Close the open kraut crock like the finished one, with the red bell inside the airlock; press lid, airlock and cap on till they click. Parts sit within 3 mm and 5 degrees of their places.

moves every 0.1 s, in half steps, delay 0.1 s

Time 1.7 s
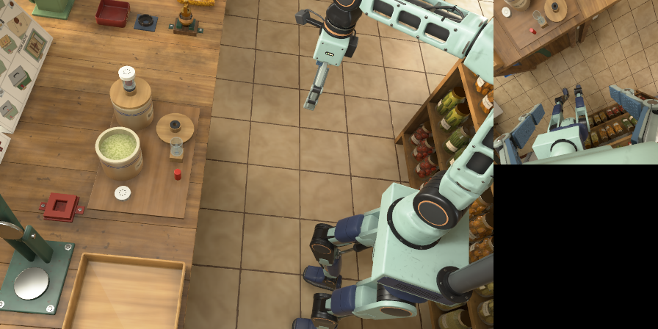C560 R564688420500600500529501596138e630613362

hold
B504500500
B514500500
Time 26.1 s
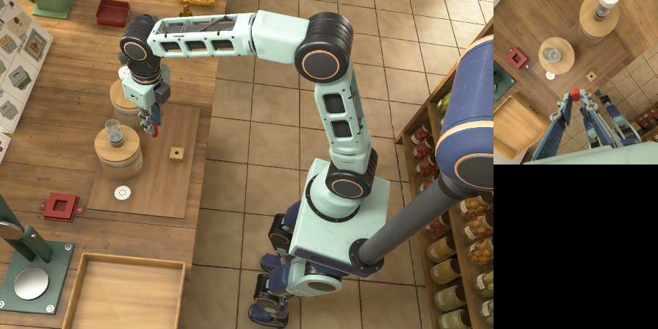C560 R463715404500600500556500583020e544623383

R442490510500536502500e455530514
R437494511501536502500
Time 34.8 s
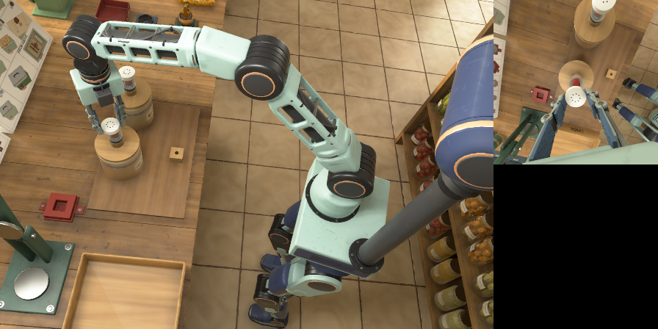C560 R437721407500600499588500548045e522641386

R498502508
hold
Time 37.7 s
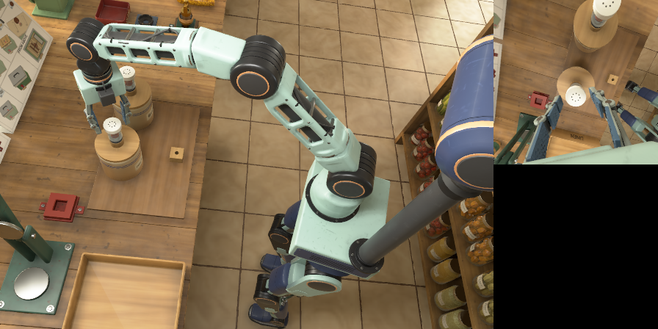C560 R437724409500600500588500548064e522641386

R518450494
R535462490
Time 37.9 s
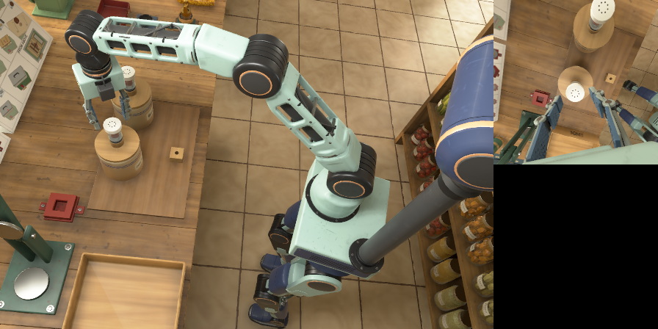C560 R438718408500600500588500548064e524638386

R555478485
R570490483
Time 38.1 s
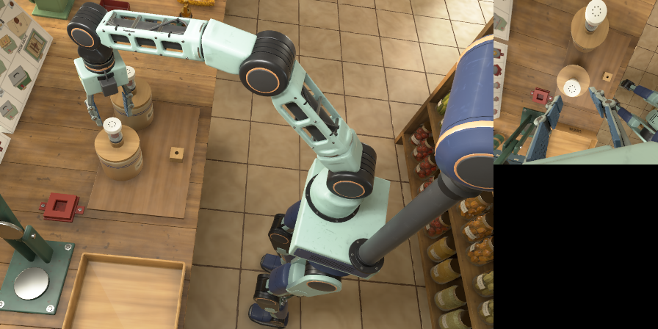C560 R443715407500600500588500548064e530633384

R575494482
R562496483
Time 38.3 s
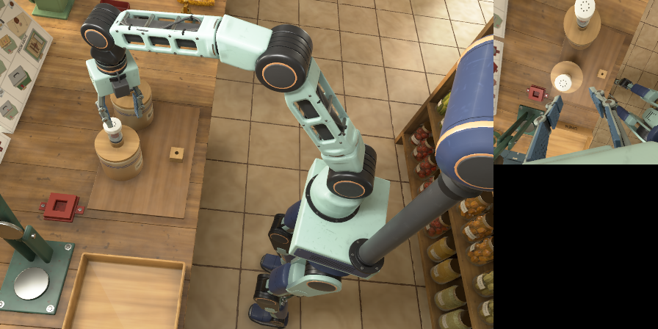C560 R451714405499600500588501548064e537627382

R542496488
R520500495
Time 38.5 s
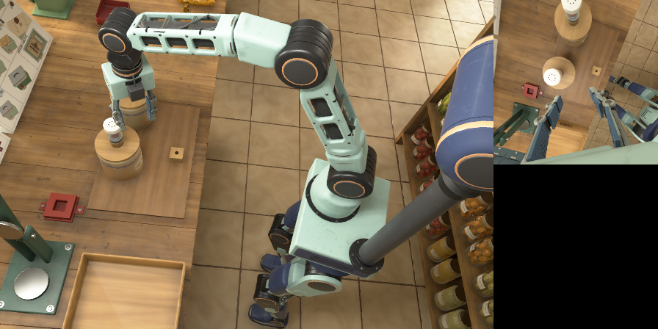C560 R457713403499600500588501548064e542624381

R506500500
hold
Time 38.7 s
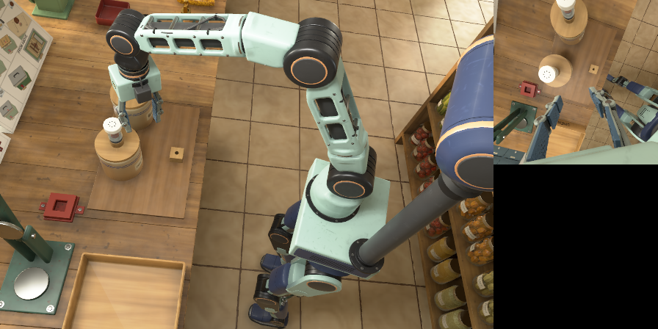C560 R459713403499600500588501548064e543624381

hold
hold
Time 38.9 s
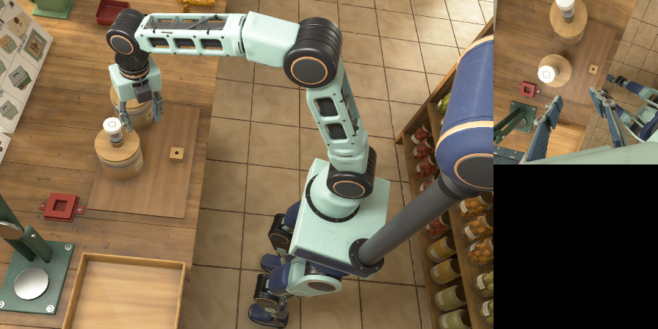C560 R459713403500600500588500548064e542624381

hold
hold
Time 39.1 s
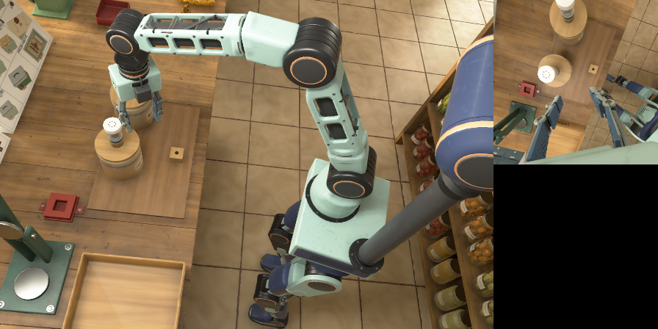C560 R459713403500600500588500548064e542624381

hold
hold
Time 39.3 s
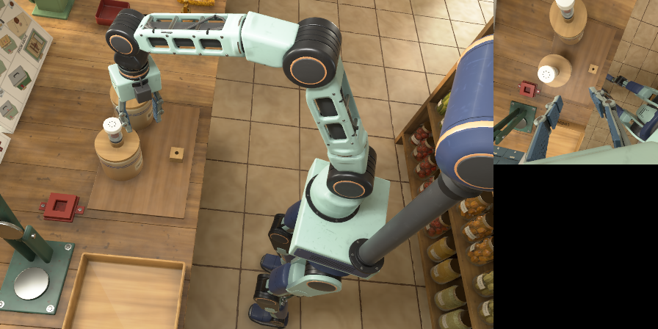C560 R459713403500600500588500548064e542624381

hold
hold
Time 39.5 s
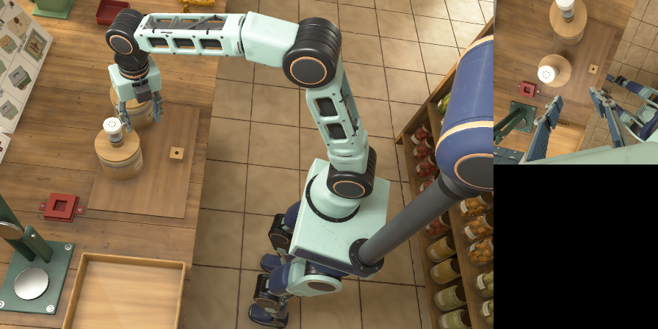C560 R459713403500600500588500548064e542624381

hold
hold
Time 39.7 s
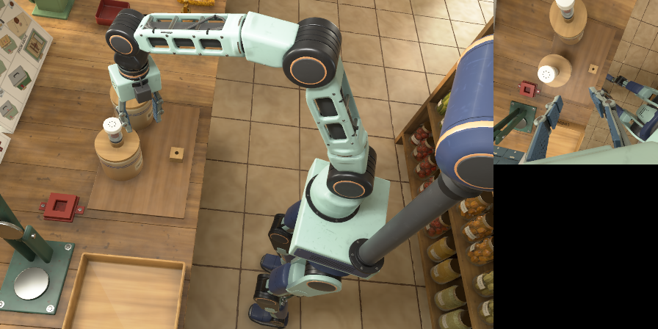C560 R459713403500600500588500548064e542624381

done
